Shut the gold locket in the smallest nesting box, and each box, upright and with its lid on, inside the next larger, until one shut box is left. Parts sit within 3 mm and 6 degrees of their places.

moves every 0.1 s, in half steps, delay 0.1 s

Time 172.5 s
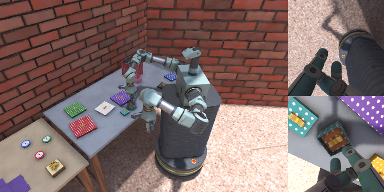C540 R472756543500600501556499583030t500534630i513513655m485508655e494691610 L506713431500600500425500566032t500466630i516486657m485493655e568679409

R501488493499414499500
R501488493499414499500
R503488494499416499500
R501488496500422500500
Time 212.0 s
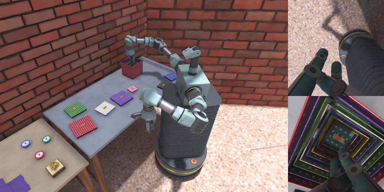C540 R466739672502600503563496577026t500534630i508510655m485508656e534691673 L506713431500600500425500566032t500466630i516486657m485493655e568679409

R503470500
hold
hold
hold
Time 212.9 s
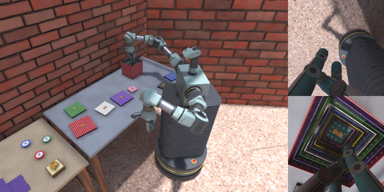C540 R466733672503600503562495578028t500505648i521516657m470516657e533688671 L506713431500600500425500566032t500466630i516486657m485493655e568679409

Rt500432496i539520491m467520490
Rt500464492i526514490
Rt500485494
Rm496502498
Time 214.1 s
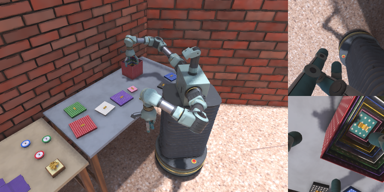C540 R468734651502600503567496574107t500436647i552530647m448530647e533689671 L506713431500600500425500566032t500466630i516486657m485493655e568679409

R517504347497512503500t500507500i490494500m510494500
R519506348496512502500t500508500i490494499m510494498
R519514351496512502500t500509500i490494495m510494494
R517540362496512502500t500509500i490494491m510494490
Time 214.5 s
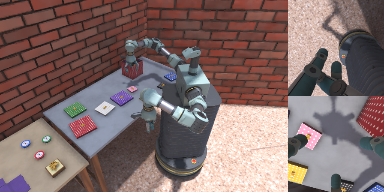C540 R470735625501600502572498569082t500445647i540523646m461523645e526689667 L506713431500600500425500566032t500466630i516486657m485493655e568679409

R516570381499510501500t500508500i488493487m512493488
R511598418499508501500t500511495i489494491m510494492
R507614452t500512491i491495495m505497496
R504610481t500512489i497498499m502499499
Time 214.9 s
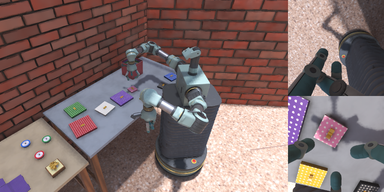C540 R472747606500600502576499565052t500458644i526515634m474515633e517695660 L506714431500600500425500566032t500466630i516486657m485493655e568679409

R504594496t500512490i497498499m503498499
R503568503t500509494
R503546503t500504500i496498498m503498498
R501524501t500501502i490494495m510495495
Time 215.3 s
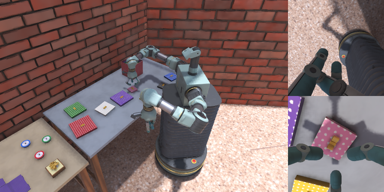C540 R472763604500600501576500565038t500472633i523513633m477513632e515704660 L506713431500600500425500566032t500466630i516486657m485493655e568679409

Rt500497500i501500500m500500501
Rt500500498m498501502
Rt500503498
Ri502502501
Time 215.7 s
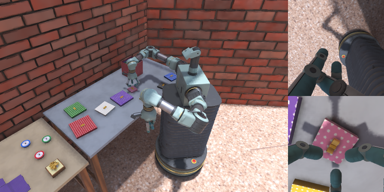C540 R472765604500600501576500565036t500471633i521512632m479512632e515706660 L506713431500600500425500566032t500466630i516486657m485493655e568679409

R503498500
R503506500
R503522500
R501538501
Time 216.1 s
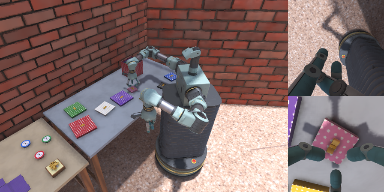C540 R472766604500600501576500565035t500474632i522513632m478513633e515707660 L506713431500600500425500566032t500466630i516486657m485493655e568679409

R501546501
R501544501
R501532501
R501520501
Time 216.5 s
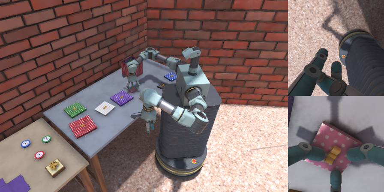C540 R472774604500600501576500565035t500474632i522513632m478513633e515710660 L506713431500600500425500566032t500466630i516486657m485493655e568679409

R501508501
hold
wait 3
R501500501t500505500i496498500m504498500
R501502501
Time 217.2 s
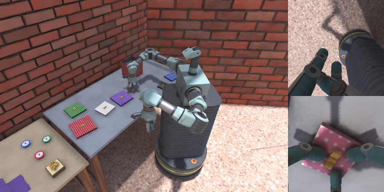C540 R472775604500600501576500565035t500474632i522513632m478513632e515712660 L506713431500600500425500566032t500466630i516486657m485493655e568679409

R501504501i496497500m504498500
R501506501t500503500i496497500m504498500
Rm504498501
R503504503499500499500t500503501i496498501
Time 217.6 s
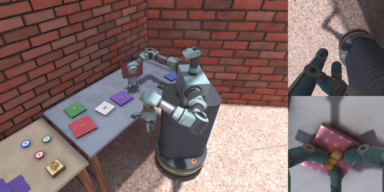C540 R472776604500600501576500565025t500479632i518510632m482510632e515712660 L506713431500600500425500566032t500466630i516486657m485493655e568679409

Rt500503501i496498501m503498501
Rt500503501m504498501
Rt500498500i496497500m504498500
Ri496497500m504497500
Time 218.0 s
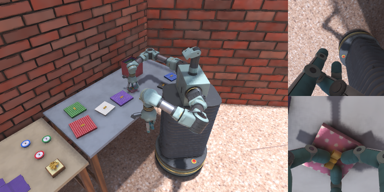C540 R472776604500600500576500565017t500482633i513508632m486508632e515712660 L506713431500600500425500566032t500466630i516486657m485493655e568679409

Ri496497500m499500500
Ri496498500
R503502500i496498501
hold
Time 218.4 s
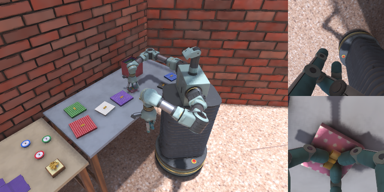C540 R472776605500600500576500565014t500480632i510506632m488507632e515712660 L506713431500600500425500566032t500466630i516486657m485493655e568679409

Ri496497501
R503504500t500503500i499498499m503499499
Rt500506498i498497497m506497497
Rt500508497i496496495m508496495
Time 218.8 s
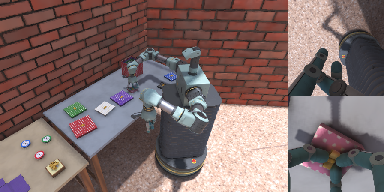C540 R472776604500600500576500565012t500480632i506505632m488507632e515712660 L506713431500600500425500566032t500466630i516486657m485493655e568679409

Rt500506497
R504502501t500506497i495494495m504496497
Rt500506498m503496498
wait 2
R503484503
R504466501
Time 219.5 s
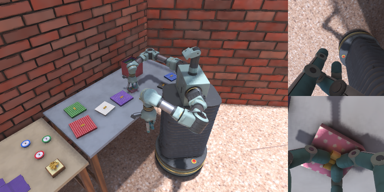C540 R472776604500600500576500565008t500482631i506506631m492506630e515712660 L506713431500600500425500566032t500466630i516486657m485493655e568679409

R503430500i496493495
R503398500
R503364500
R501346501
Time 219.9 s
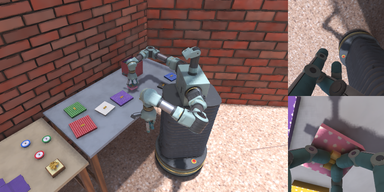C540 R472764605500600500576500565008t500482632i506506631m492506630e515707660 L506713431500600500425500566032t500466630i516486657m485493655e568679409

R503336500
R502334507t500506497i496492496
R501342528
R501356558500496500500
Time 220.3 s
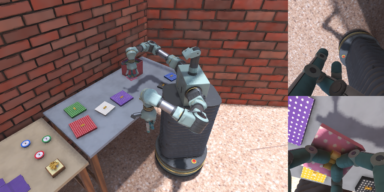C540 R472737605500600500576500565008t500482632i506506632m492506630e517692658 L506713431500600500425500566032t500466630i516486657m485493655e568679409

R499392598500494500500
R499430633500492500500
R497464656500490500500
R496482666500488500500
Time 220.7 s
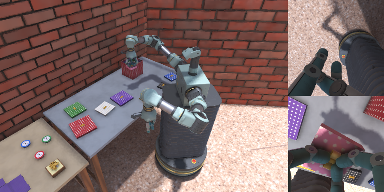C540 R472719622500600500574500567008t500482632i505506632m492506631e525681661 L506713431500600500425500566032t500466630i516486657m485493655e568679409

R494490667501488501500
R496492666503488500500i497491495m502496498
R497496664503488500500
R498508660503488500500
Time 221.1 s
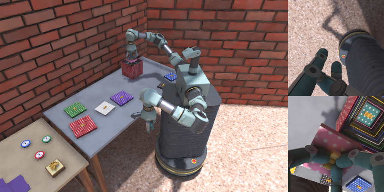C540 R470717650500600499569500572008t500482632i506506632m492506631e534680669 L506713431500600500425500566032t500466630i516486657m485493655e568679409

R496544642501490501500
R498584616501492501500
R500620574
R500634538i495495495m504497497
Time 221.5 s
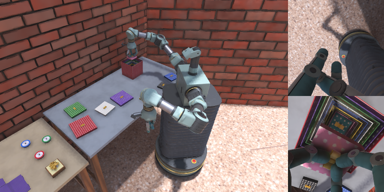C540 R470726674500600499565500576008t500482632i506505632m492506631e538683672 L506713431500600500425500566032t500466630i516486657m485493655e568679409

R502626513
R504608501
R504578498
R503552497
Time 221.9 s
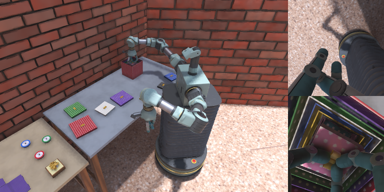C540 R469748677500600500565500576008t500482632i505506632m492506631e540695677 L506713431500600500425500566032t500466630i516486657m485493655e568679409

R501526499
hold
hold
hold
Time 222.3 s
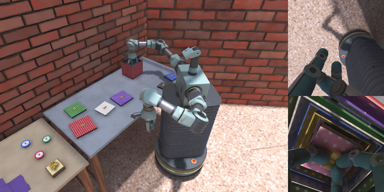C540 R469753677500600500565500576008t500482632i505506632m492506631e540699678 L506713431500600500425500566032t500466630i516486657m485493655e568679409

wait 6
R501500499501498499500
R498502496504496496500
R498508496
R500510497
R503512500
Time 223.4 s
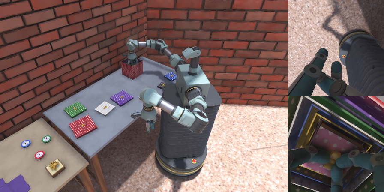C540 R469754676502600502564498577008t500482632i505506632m492506631e539698677 L506713431500600500425500566032t500466630i516486657m485493655e568679409

R501512501
R501512501
R500510500
R501510499
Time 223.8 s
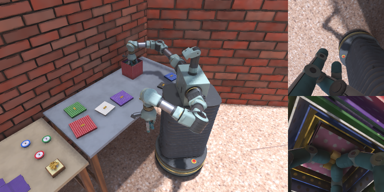C540 R469756676502600502564497577008t500482632i505506632m492506631e538699677 L506713431500600500425500566032t500466630i516486657m485493655e568679409

R501508499
hold
R503500500
hold
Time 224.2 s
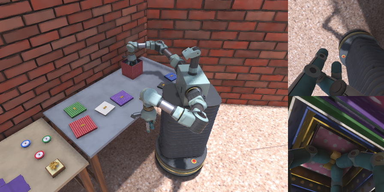C540 R469758676502600502564498577008t500482632i505506632m492506631e538700677 L506713431500600500425500566032t500466630i516486657m485493655e568679409

hold
Ri495494495
Rt500503499i498497498m502498499
R503496500t500499500i501500500m499500500
Rt500498500i501501500m499501500
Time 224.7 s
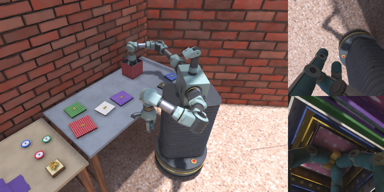C540 R469758676502600502564498577008t500482632i505506632m492506631e539700677 L506713431500600500425500566032t500466630i516486657m485493655e568679409

R501490499t500497500i503501500m497502500
R501476499t500496500i503502500m496502500
R501456499i503502500
R503426500t500499500i507503500m496502501
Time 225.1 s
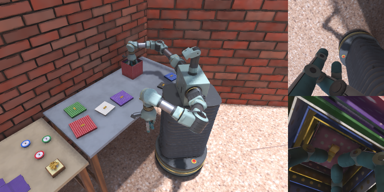C540 R469756676502600502564498577015t500478632i508508632m489508631e538700677 L506713431500600500425500566032t500466630i516486657m485493655e568679409

R504402498t500503500i507502500m496501501
R503396497i506501500m496501501
R503406497
R503430500
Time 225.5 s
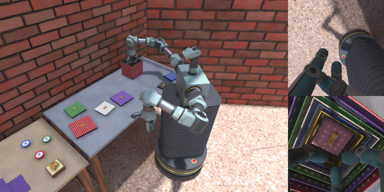C540 R469741676501600502564498577021t500480632i515510632m485509632e538694676 L506713431500600500425500566032t500466630i516486657m485493655e568679409

R501450499i501500500
R503472500
hold
hold
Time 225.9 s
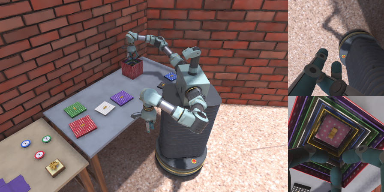C540 R469734676502600502564498577022t500480632i516510632m484510632e537689674 L506713431500600500425500566032t500466630i516486657m485493655e568679409

hold
hold
B495496503
B486489507
B477481513
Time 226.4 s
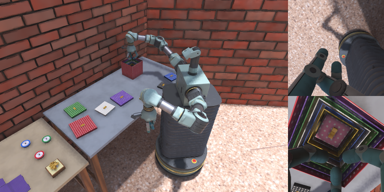C540 R468733676502600502563497578022t500480632i516510632m484510632e537688674 L507714431501600500424500565032t500466630i516486657m485493655e569679409

B468473517
B461467521
B455463524
B452460527
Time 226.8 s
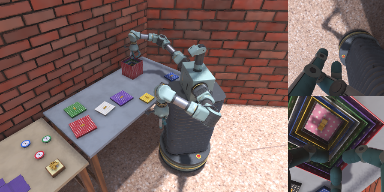C540 R476733683502600502559498581022t500480632i516510632m484510632e544688683 L528713441500600500421500561032t500466630i516486657m485493655e588679420

B451458528
B451458527
B453460525
B457464523
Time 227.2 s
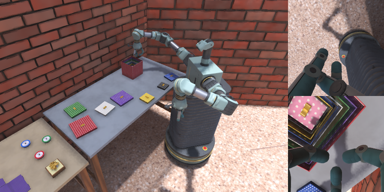C540 R484733693502600502552497585022t500480632i516510632m484510632e551688698 L555713455500600500416500554032t500466630i516486657m485493655e617679439

B464469520
B471476516
B479483512
B489491507
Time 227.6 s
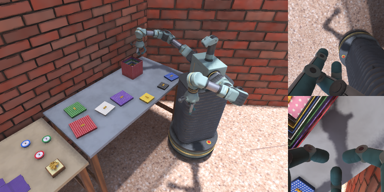C540 R490734701501600502547498588022t500480632i516510632m484510632e556688710 L574713468500600500413500550032t500466630i516486657m485493655e637679456

hold
hold
hold
hold
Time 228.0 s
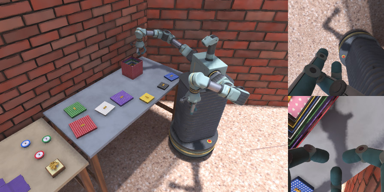C540 R489734700502600502546497589022t500480632i516510632m484510632e557688711 L575714468501600500413500549032t500466630i516486657m485493655e641679459

hold
hold
hold
hold
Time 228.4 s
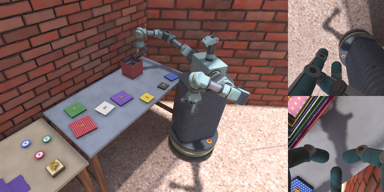C540 R490733701501600502547498588022t500480632i516510632m484510632e557688712 L576713469500600500413500549032t500466630i516486657m485493655e642679459

hold
hold
hold
hold
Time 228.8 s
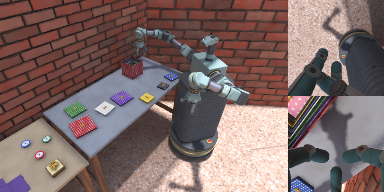C540 R490733701501600502546497589022t500480632i516510632m484510632e557688712 L576713468500600500413500549032t500466630i516486657m485493655e641679459

R515502481500490500500t500494500i506503500m494503500
R530506457500480500500
R553512423500464500500
R570516399499450501500
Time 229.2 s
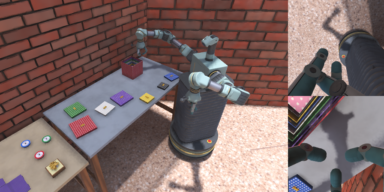C540 R492734696501600502540497592033t500475632i521512632m479512632e558689713 L576713468500600500413500549032t500466630i516486657m485493655e641679459

R584520381499440501500
R589522372497436500500
R592524367499436499500
R592524367499434499500
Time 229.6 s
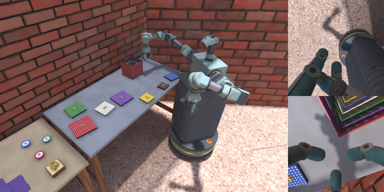C540 R506738676499600502507498600035t500474632i522513632m478513632e561692717 L576713468500600500413500549032t500466630i516486657m485493655e641679459

R592524367497434497500
R592524367497434497500
R592526367497434497500
R593526365497434497500
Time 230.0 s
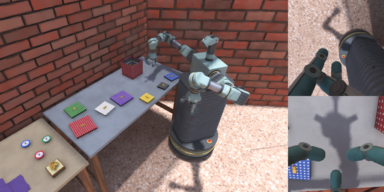C540 R521743654499600502468498595035t500474632i522513632m478513632e558692714 L576713468500600500413500549032t500466630i516486657m485493655e641679459

R593526365497434497500e437482427
R590528368497434497500
R585542377497438497500
R574558391497446497500
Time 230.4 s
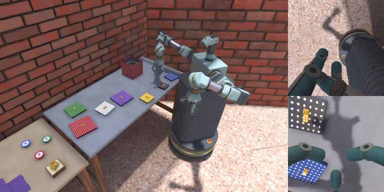C540 R536748631499600501435498576035t500474632i522513632m478513632e548689702 L576713468500600500413500549032t500466630i516486657m485493655e641679459

R555574420497462497500
R535578451496476499500
R519568477497488500500
R510550493
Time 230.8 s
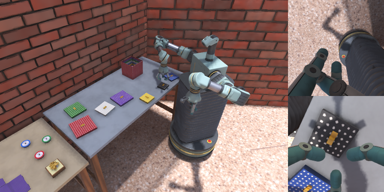C540 R545760618500600501420500559035t500474632i522513632m478513632e537692687 L576714468500600500413500549032t500466630i516486657m485493655e641679459

R504528498
R501510501
hold
hold
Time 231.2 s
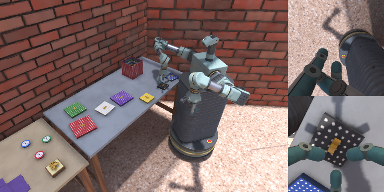C540 R545765617500600500419500558035t500474632i522513632m478513632e535696686 L576713468500600500413500549032t500466630i516486657m485493655e641679459

hold
hold
R500498503
hold
hold
R500498503
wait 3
R503514503
R501530501
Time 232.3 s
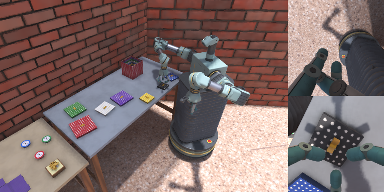C540 R545765617500600500419500558035t500474632i522513632m478513632e536696686 L576713468500600500413500549032t500466630i516486657m485493655e641679459

R503544503
R501548501
R501540501
R501528501
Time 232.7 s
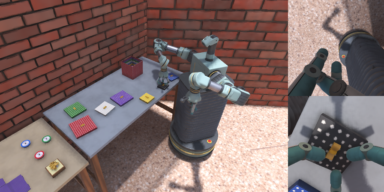C540 R545771617500600500419500558035t500474632i522513632m478513632e535700686 L576713468500600500413500549032t500466630i516486657m485493655e641679459

R500514503500500500500
hold
hold
R501498501
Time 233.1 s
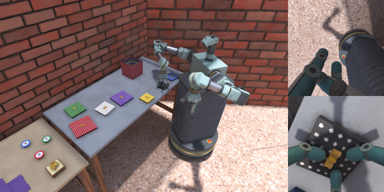C540 R545775617500600500419500558035t500474632i522513632m478513632e534703685 L576713468500600500413500549032t500466630i516486657m485493655e641679459

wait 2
Rt500506500i496498500m504498500
hold
Rt500505500
Rt500503500i496498500m504498500
Rt500503500i496498500m504498500
